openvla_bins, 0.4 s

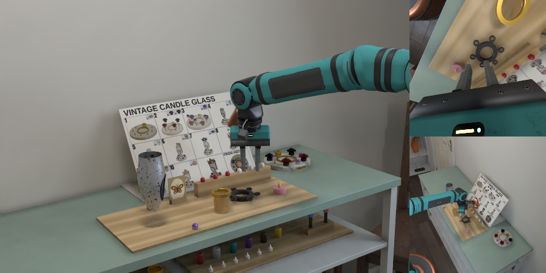R 134 87 1589, 5 93 37, -100 2 8, 28. Camera 1424, -4 -96 -27

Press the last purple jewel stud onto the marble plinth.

74 152 63 121 134 131 64
